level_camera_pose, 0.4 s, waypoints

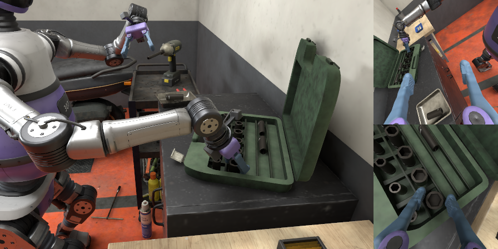R 143 439 607, 48 82 31, 55 0 -84, 46. L -185 243 1061, 11 55 -83, -97 26 4, 100. Camera 485, 1 47 88, 100 -2 0
R536610402548582531555500416046 L454561515511555417403526504100

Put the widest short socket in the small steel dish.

R536610402548582531555500416027
